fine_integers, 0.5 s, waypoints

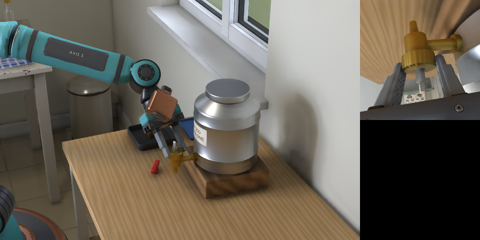R 677 -128 965, 41 -56 -72, 80 59 -1, 42. Camera 767 -1520 1843, -5 87 -49, 100 5 -1
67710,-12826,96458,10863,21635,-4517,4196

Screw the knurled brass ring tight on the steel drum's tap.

67837,-12673,96452,10011,21821,-4239,5996
